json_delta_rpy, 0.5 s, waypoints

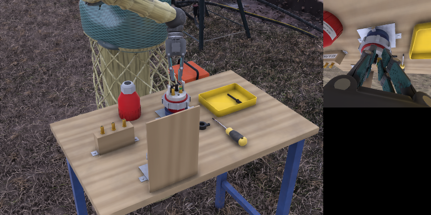R 566 -133 144, 41 -27 -87, 55 84 0, 16. Base. Camera 1724 -943 913, -71 45 -54, 55 84 -2

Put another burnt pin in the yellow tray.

{"arm": {"position": {"x": 10.8, "y": -7.8, "z": -21.4}, "rotation": {"roll": 0.0, "pitch": -0.1, "yaw": 0.0}}, "base": {"forward": 0.1, "left": 0.0, "turn_left": 0.0}}
